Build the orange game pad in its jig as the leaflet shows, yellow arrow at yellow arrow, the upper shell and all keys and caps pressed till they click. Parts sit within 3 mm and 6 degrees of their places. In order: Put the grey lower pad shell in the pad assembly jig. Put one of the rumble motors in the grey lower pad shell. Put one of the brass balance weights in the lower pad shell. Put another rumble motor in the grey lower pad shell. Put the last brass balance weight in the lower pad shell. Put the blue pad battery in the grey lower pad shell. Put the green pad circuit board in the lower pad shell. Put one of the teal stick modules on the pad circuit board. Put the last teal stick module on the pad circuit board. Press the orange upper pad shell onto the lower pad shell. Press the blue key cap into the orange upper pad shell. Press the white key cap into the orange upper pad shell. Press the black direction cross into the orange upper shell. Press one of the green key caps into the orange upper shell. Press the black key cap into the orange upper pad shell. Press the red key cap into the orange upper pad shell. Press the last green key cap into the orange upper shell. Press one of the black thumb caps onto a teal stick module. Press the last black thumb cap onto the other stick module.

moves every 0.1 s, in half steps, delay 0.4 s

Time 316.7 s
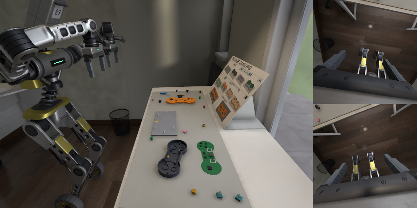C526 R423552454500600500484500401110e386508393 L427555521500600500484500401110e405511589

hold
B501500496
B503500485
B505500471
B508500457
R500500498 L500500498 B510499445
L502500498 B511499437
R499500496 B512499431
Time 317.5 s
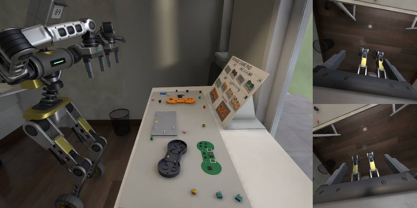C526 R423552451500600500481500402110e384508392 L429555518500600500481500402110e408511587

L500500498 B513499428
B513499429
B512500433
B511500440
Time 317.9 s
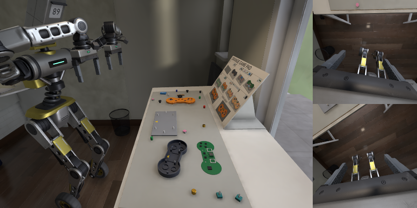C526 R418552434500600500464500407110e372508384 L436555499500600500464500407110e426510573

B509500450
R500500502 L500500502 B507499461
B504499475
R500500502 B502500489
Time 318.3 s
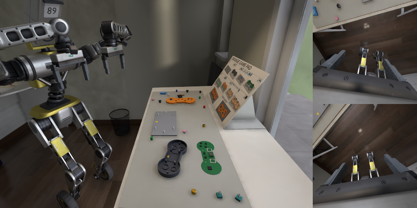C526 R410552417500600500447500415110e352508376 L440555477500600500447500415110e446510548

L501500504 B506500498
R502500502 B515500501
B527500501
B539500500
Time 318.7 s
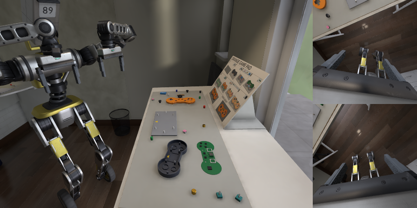C526 R403552407500600500436500423110e341508373 L440555463500600500437500423110e455510533

B548500499
B555500499
B561500500
B564500500
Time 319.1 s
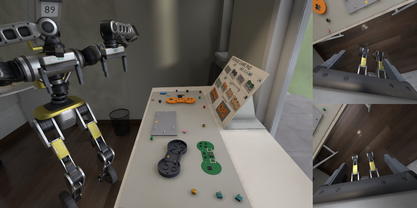C526 R408551403500600500436500423110e345508369 L445555460500600500437500423110e460511529

B564500499
B562500499
B559500500
B553500500
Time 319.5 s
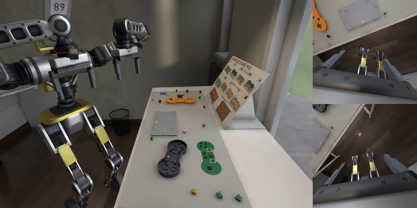C526 R429552386500600500436500423110e364508354 L466555442500600500437500423110e478511514

B545500500
B535500500
B524500500
B512500500
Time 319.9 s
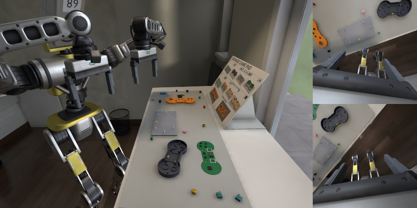C526 R450552368500600500436500423110e385508337 L487555424500600500436500423110e500511496

B504500503
B501500512
B504500524
R502500502 B507500537
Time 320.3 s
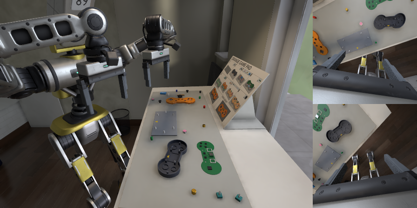C526 R461552359500600500436500423110e398508326 L498555415500600500436500423110e513511486

B509501549
R502500502 L500500502 B511501558
B512501565
B513500570
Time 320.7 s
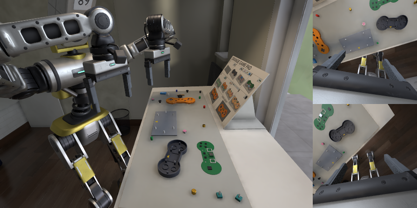C526 R466552362500600500440500420110e403508325 L500555420500600500440500420110e512511489

B513500574
B513501575
L500500502 B513501573
B513501568
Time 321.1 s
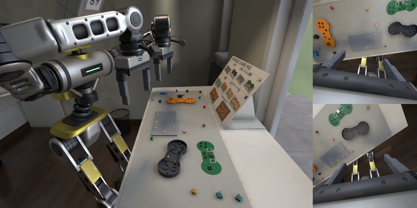C526 R484552373500600500456500410110e427508325 L506555436500600500456500410110e506511505

B511501562
B509501553
B507500543
L500500498 B506500532
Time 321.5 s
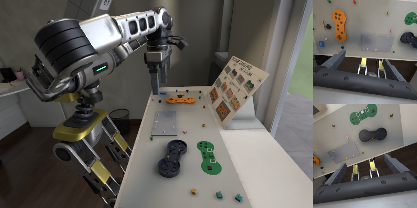C526 R501552390500600500478500403110e457508331 L509555457500600500478500403110e493511524

B504500520
R500500498
L500500498
hold
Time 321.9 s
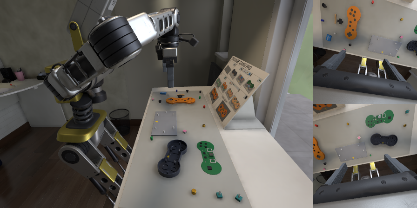C526 R511552404500600500493500400110e478508340 L508555471500600500493500400110e481511536

hold
R500500500
hold
hold
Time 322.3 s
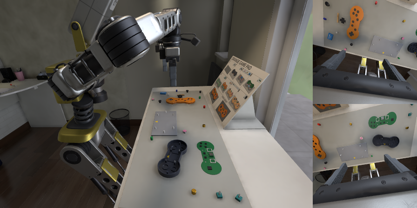C526 R512552406500600500495500400110e482508342 L508555473500600500495500400110e479511538

hold
R499508494500508500466 L497510507500498500460
R498520486500520500500 L490522514500498500460
R496538474500536500500 L482540527500496500460
R497552462500552500500 L475558540500492500460
R495568452500570500500 L467576553500490500462
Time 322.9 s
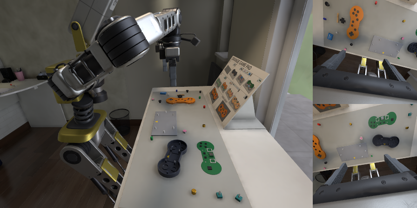C526 R512552406500600500495500400110e482508341 L508555473500600500495500400110e479511538

R494580444500582500500e473526453 L462590560500490500500
R493584440500584500500e469528452 L461594562500488500500
R493584440500586500500e469532454 L459594563500488500500
R493584440500586500500e470536458 L459594565500488500500
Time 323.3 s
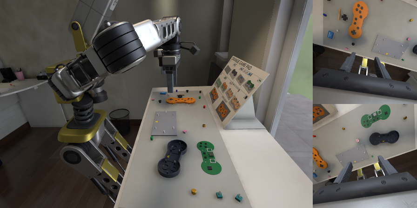C526 R511559400500600500469500405076e480511336 L505564479500600500499500400041e475516544

R491584441500586500500e468536460 L461592562500488500500
R491584441500586500500e469536464 L465580554500490500500
R494580442500582500500e469534468 L472566544502492502500
R495570450500572500500 L480550531
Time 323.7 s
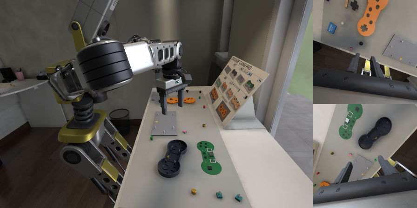C526 R510578388500600500418500442076e474518326 L496584492500600500508500400032e461529556

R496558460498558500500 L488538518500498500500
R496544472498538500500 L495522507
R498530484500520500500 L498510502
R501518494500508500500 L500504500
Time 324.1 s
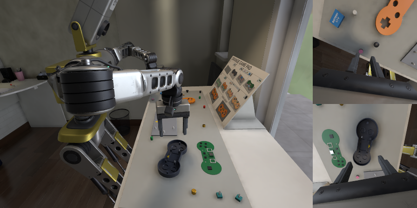C526 R509596375500600500400500503076e467526318 L488602504500600500515500401032e446538562

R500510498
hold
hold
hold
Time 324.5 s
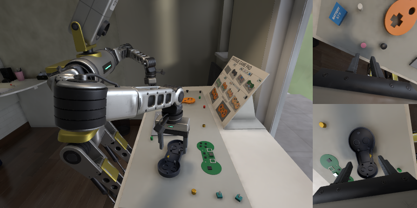C526 R508606368499600500406499534076e464531315 L487608507500600500516500401032e443540563

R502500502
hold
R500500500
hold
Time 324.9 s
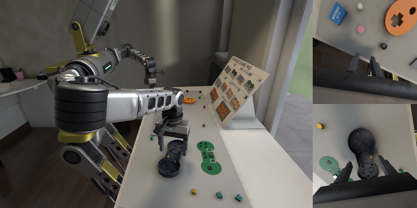C526 R508608368499600500406500535076e464531315 L486608506500600500516500401032e443540562

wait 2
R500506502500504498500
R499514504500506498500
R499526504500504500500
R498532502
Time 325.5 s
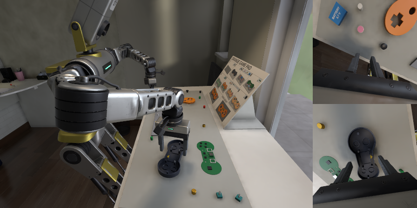C526 R508608368499600500406500535076e464531315 L487608506500600500516500401032e443540562

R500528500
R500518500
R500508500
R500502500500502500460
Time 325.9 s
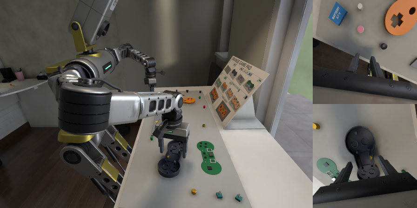C526 R508612369500600500408500538076e465532316 L487608506500600500516500401032e443540562

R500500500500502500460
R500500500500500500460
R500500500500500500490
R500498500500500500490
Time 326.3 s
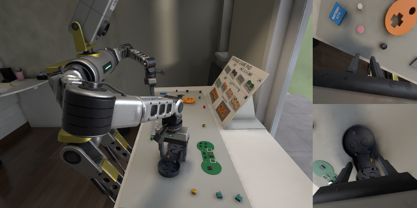C526 R508615369500600500408500538076e466534316 L487608506500600500516500401032e443540562

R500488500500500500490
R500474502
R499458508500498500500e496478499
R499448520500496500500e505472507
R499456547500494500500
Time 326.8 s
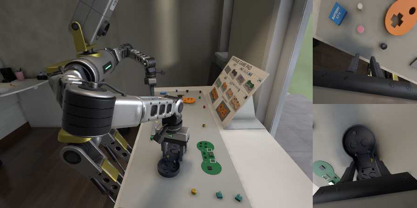C526 R508615369500600500408500539055e466534316 L487608506500600500516500401032e443540562

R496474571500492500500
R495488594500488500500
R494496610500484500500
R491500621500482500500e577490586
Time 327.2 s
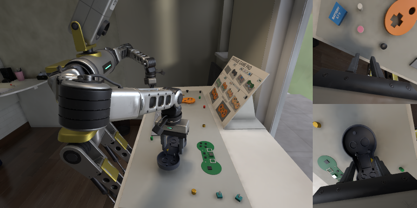C526 R507607371500600500407500537055e466530316 L487608506500600500516500401032e443539562

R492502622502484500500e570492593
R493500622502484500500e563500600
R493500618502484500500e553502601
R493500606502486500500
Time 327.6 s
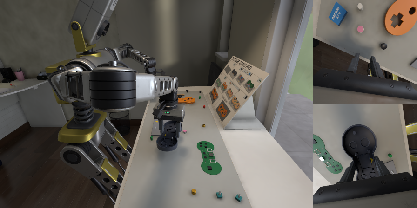C526 R506603391500600499404500529055e479527328 L487608506500600500516500401032e443540562

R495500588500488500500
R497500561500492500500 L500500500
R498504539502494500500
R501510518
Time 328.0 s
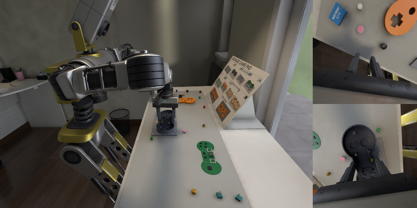C526 R505603414500600499402500518055e493526350 L487608506500600500516500401032e443540562

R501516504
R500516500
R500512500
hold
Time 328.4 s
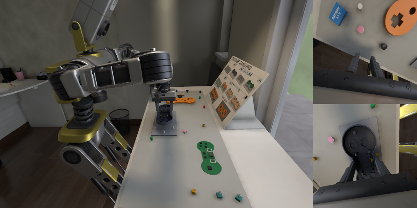C526 R503604432500600500400500510055e497528363 L487608507500600500516500401032e443540562

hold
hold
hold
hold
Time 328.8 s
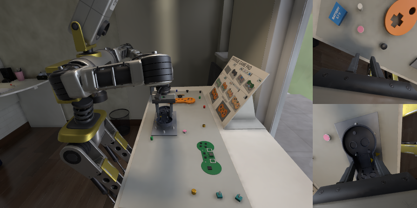C526 R503607433500600500400500509055e498530364 L487608507500600500516500401032e443540562

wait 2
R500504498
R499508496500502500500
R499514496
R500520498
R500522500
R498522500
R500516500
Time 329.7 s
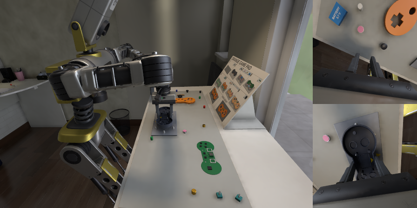C526 R503608432500600500400500510055e498530364 L487608507500600500516500401032e443540562

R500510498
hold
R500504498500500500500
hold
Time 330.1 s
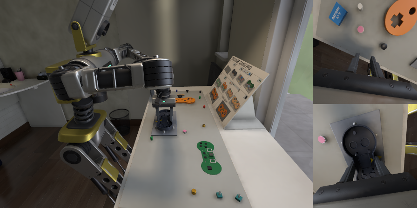C526 R503612432500600500401500510055e498533364 L487608507500600500516500401032e443540562

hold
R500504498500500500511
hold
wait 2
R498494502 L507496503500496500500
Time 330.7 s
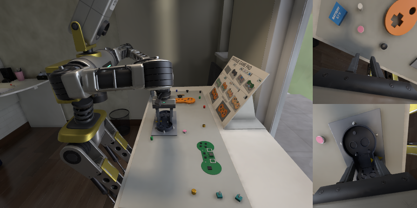C526 R503613432500600500401500510055e498533365 L486608507500600500516500401032e443540562

R500484502 L518492510500492500500
R500472498 L535488521500484500500
R501460494500502500500 L556484534500476500500
R505460479500504500500 L562488537500472500500
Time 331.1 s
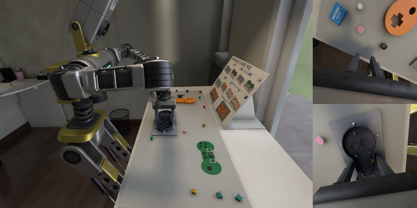C526 R503614432500600500401500510066e498534365 L487608507500600500517500401032e443540562

R508476456500506500500 L556496534500474500500
R510490432500510500462 L540506525500482500500
R513498407500514500500e468486418 L520512511502492500500
R516500391500516500500 L507514503
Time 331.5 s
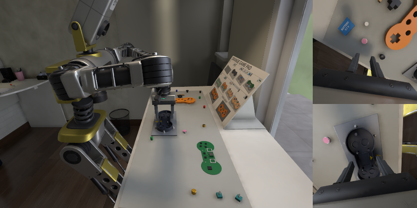C526 R504607431500600500401500511066e497530363 L496605512500600500531500405032e444539562

R517500382500516502500 L502512500
R517500380498518502500 L500508500500498498500
R517500380498518500500
R517500380500516500500 L498500500500500500500
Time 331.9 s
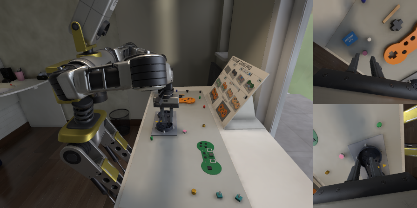C526 R506605414501600500402501520028e493527350 L503606517499600500541500409032e448538561

R519500378500518500500e430504433
R519500380498518500500e433502445 L500500500
R519500380498518500500e437506455
R519500380498518500500
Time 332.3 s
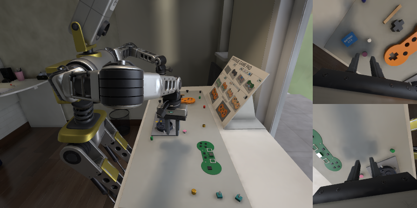C526 R510604388500600500405500532028e480528329 L503608517500600500542500409032e448539561

R519500380498518500500
R516500387500516500500
R515500397500514500500
R512500417498512500500
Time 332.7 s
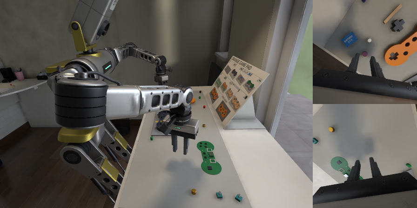C526 R514605361500600500411500545028e464529316 L503608517500600500541500409032e448538561

R510502442498508498500
R505506465498506498500
R502512486
R502514498500500500500
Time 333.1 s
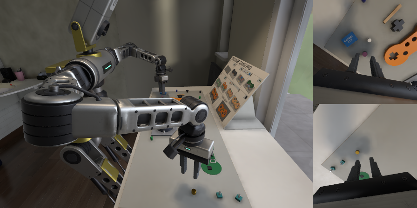C526 R518604337500600501417499555028e454532310 L503608517500600500541500409032e448538561

R502512500
R500508500
hold
hold
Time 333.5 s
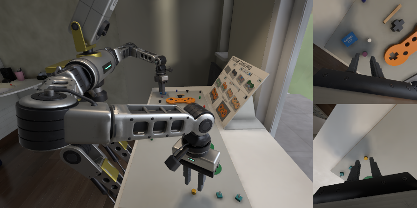C526 R519606330500600500419500558028e452534309 L503608517500600500541500409032e448538561

hold
L500506500
L500514500
L500524500
L500530500
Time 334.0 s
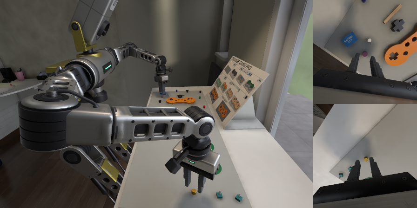C526 R519608330500600500419500558028e453534309 L503608517500600500541500409032e448538561

L500526500
L500518500
hold
L500502498500500500468
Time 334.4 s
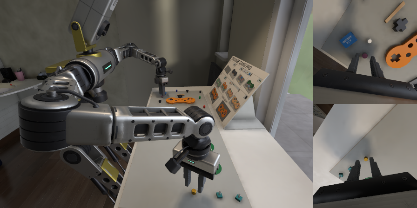C526 R519608330500600500419500558028e453534309 L503612517500600500541500409032e449539561

hold
L500500500
hold
L500498500
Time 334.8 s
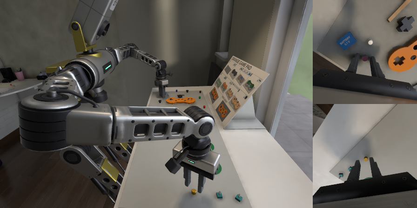C526 R519608330500600500419500558028e453534309 L503615517500600500542500409029e450539561

L500488500
L500476498
L498458488500494500500
L500444472500488500500e510484497
Re502496502 L498452446500478500500e535476489
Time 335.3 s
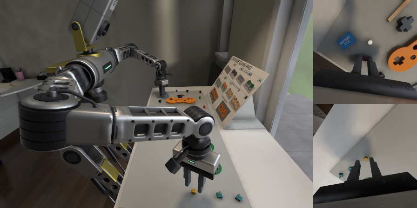C526 R519608330500600500419500558028e453534309 L503615516500600500541500409016e450539561

L499470421500466500500
L498486399500456500500
L497496383498452500500
L497500379498448500500e604478434
